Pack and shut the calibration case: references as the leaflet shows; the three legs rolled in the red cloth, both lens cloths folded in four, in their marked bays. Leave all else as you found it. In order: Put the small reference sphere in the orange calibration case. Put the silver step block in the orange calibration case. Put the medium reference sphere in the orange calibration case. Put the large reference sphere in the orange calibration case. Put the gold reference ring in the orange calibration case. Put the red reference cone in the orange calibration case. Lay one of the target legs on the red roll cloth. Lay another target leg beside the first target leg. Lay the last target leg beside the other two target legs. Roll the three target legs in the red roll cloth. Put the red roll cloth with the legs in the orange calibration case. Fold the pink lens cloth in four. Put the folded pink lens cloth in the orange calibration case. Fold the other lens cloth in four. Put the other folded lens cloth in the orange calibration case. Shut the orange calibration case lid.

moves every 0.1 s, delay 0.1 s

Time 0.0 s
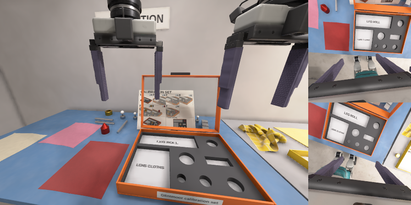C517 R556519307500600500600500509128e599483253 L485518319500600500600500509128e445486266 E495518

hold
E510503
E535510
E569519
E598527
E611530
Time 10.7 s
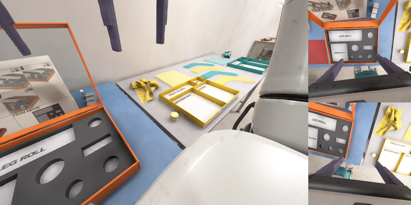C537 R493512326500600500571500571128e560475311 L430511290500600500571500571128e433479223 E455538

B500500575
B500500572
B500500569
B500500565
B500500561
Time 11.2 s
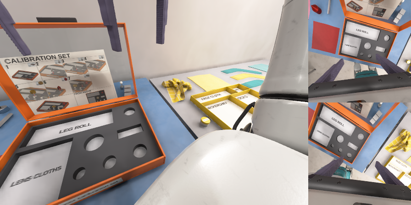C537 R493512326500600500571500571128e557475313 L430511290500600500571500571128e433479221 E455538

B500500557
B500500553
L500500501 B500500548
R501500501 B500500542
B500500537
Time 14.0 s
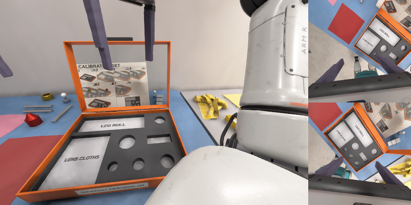C531 R487514325499600501563500577128e554478316 L425513283500600500564500577128e434481217 E450532

R529510516503496505488
R534511519503495505500
R537513520503495505495
R538513521503495505500e541530505
R539513521503495505495e541528497
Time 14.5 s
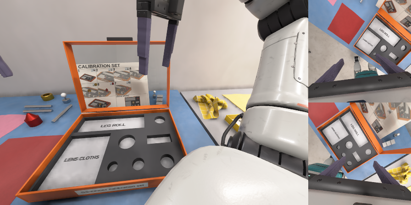C531 R504521335488599505557502582111e574490322 L425513283500600500564500577128e434481217 E450532

R539513521504495505500e539529494
R539513521504495505495e536533495
R539512521503495505500e531535496
R539512520503495505495e526537497
R535512519504496505500e521537498
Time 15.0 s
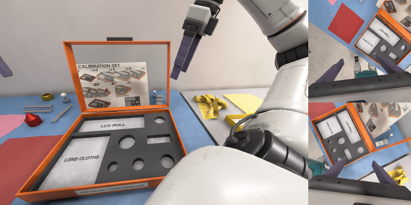C531 R525528346476597510548503588096e595509321 L425513283500600500564500577128e434481217 E450532

R532511517503496504500e518530494
R533511518503496503494e519520485
R536512521504496504500e524510471
R537514524504495505494e525501462
R536515526503495506500e520496463
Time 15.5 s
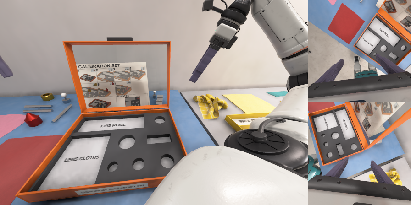C531 R544535357465593513539502592084e606524314 L425513283500600500564500577128e434481217 E450532

R532516529503496507494e513499474
R528517533504496507500e507508489
R521518536504496507493
R513519539504496507500
R505520541504497507495
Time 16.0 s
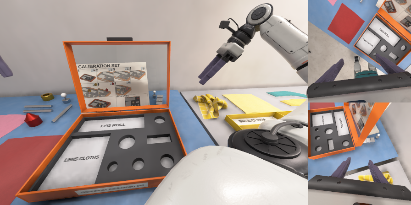C531 R558544375450586514529502596071e612527305 L425513283500600500564500577128e434481217 E450532

R497520542503498507500
R491520542502498507494
R489519542502498507500
R489519542502498507495
R487519541503498506500
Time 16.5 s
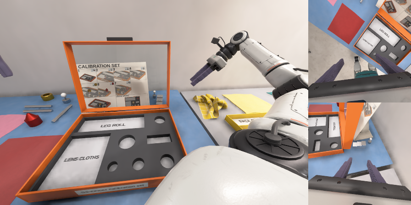C531 R555555397438577514523501597055e606533318 L425513283500600500564500577128e434481217 E450532

R483520539502498506495
R478520537502499505500
R471519532502500504500
R465518525501500503500
R460516519500500501496
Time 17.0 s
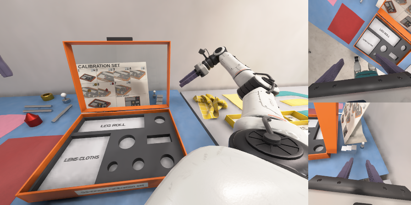C531 R543566416430570513519500598050e591539334 L425513283500600500564500577128e434481217 E450532

R458515516
R459514513
R463513511
R470511509
R477508507
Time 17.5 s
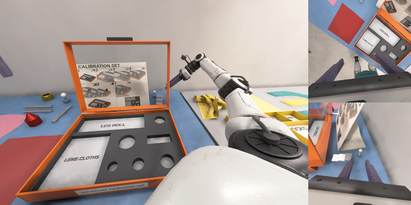C531 R521574424430570513519500598046e578543341 L425513283500600500564500577128e434481217 E450532

R486504505501500500497
R494501502
hold
R500500500500500501497
R500500500500500501497
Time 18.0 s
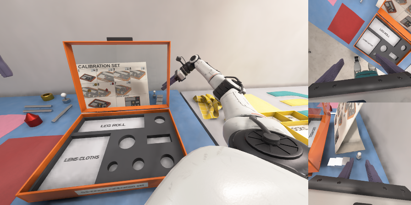C531 R516576425430570514519500598043e574544343 L425513283500600500564500577128e434481217 E450532

hold
hold
R497501501
R493503502
R489505502
R486507502500500499497
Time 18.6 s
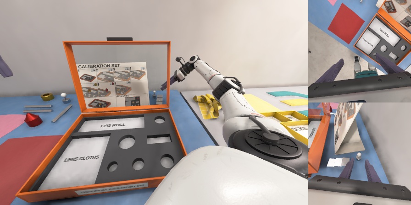C531 R514577426429569514519500598043e573545344 L425513283500600500564500577128e434481217 E450532

R483508503
R482509503
R483512503
R485514503
R486513503
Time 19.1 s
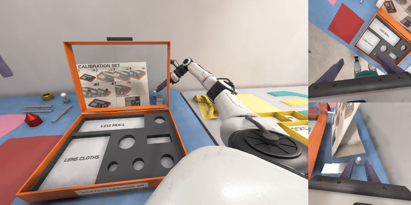C531 R506581427430570514519500598040e568547345 L425513283500600500564500577128e434481217 E450532

R488511503
R491509502
R494507502
hold
R499501500
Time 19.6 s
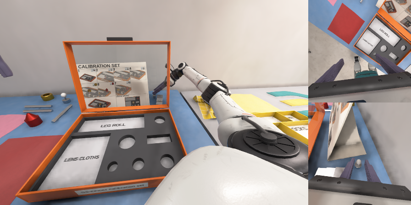C531 R500587429430570514519500598040e564549347 L425513283500600500564500577128e434481217 E450532

hold
hold
R500500500500500500493
hold
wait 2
R500500500500500500493
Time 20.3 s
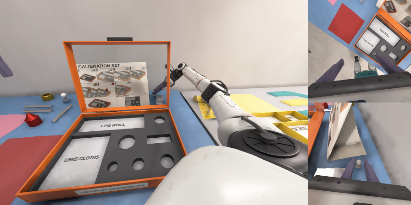C531 R499587429430570514519500598033e564549347 L425513283500600500564500577128e434481217 E450532

hold
R500500500500500500493
hold
R500500500500500500493
hold
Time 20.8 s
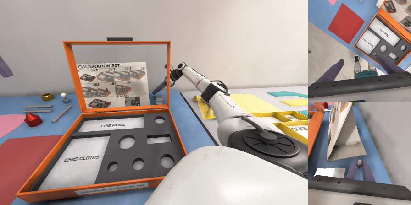C531 R499587429430570514519500598020e564549347 L425513283500600500564500577128e434481217 E450532

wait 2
R501497500
R503493500
R504488499
R505485499
R505484499
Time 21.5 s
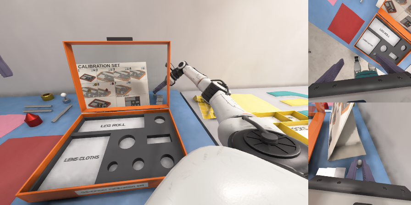C531 R501585428430570514519500598019e564548346 L425513283500600500564500577128e434481217 E450532

R505485499
R504488499
R503492499
R501495500500500501500
hold
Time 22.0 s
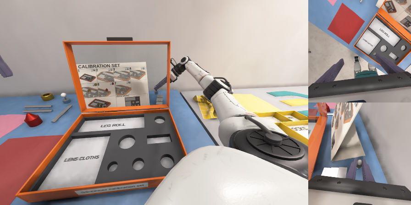C531 R503578428430570514519500598019e565546346 L425513283500600500564500577128e434481217 E450532

hold
hold
R507497499
R516494497
R525490496
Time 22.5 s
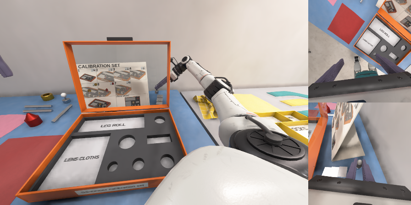C531 R505577428429569514519500598019e566545346 L425513283500600500564500577128e434481217 E450532

R530487495
R536485494
R539484493
R539484488
R536485481499499500500
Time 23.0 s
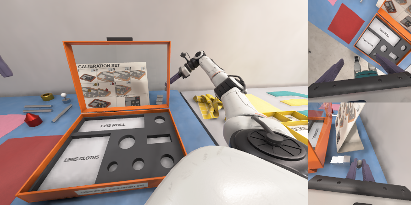C531 R524569424429569514519500598019e575543343 L425513283500600500564500577128e434481217 E450532

R532486473500498500500
R527487467500497500500
R523489463499496500500e538486471
R520489461499496500500e534489468
R519490460500496500500
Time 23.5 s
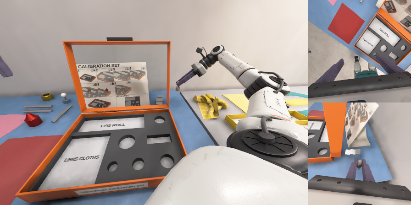C531 R539563408429570511515500599019e594537331 L425513283500600500564500577128e434481217 E450532

R518491458500496500500
R513491457499495501500
R506492456499494500500
R497494456500493500500
R490496456500492500500
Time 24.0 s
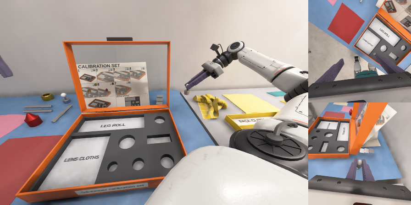C531 R546558384429570505507499600019e609532312 L425513283500600500564500577128e434481217 E450532

R483498458499491501500
R478499460499491500500
R474500462500492500500
R472500464500492500500
R471501464499491501500
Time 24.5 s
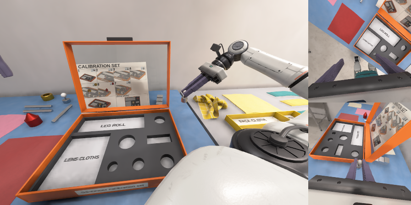C531 R535557362429570495492499600019e615532302 L425513283500600500564500577128e434481217 E450532

R471501465499491501500
R471501465500492501500
R471501465500492500500
R471501465500491500500
R470502465500491501500
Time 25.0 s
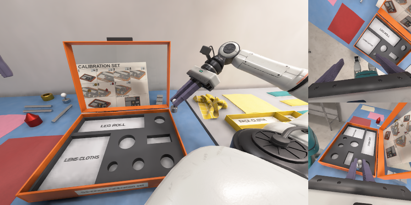C531 R519558342431570483476500597019e615533301 L425513283500600500564500577128e434481217 E450532

R470502467500492501500
R469502468499493500500
R468502468499493500500
R468503469500493501500
R467503470500493501500
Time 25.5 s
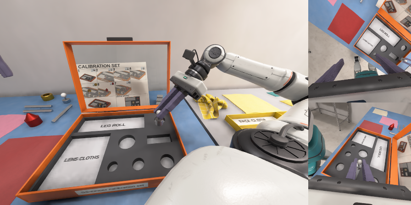C531 R502560324434570473462500592019e612533309 L425513283500600500564500577128e434481217 E450532

R466504472500493500500
R466504473500493500500
R465504473500494501500
R465504473499494501500
R465505473499494501500
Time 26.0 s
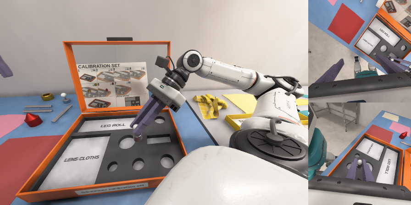C531 R483563308438570465450500587019e599536326 L425513283500600500564500577128e434481217 E450532

R465506473500494501500
R467509474500494500500
R475515480500496500500
R483521487500498501500
R492521494500499501500
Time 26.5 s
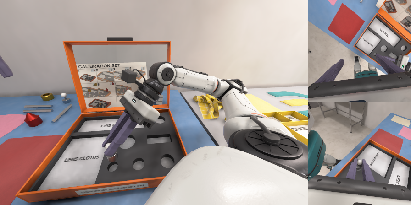C531 R466569295442570458442500581019e575544343 L425513283500600500564500577128e434481217 E450532

R498518499
R501510501
R501503501
hold
hold
R500501501501500500500
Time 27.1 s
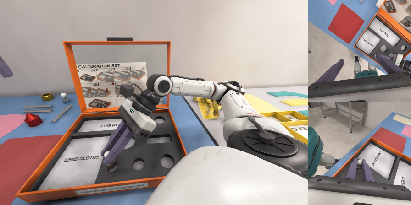C531 R465575294441569458441500581019e574546343 L425513283500600500564500577128e434481217 E450532

R500503501
R500505500501500501500
R500507501502500501500
R500508501503500501500
R500507501
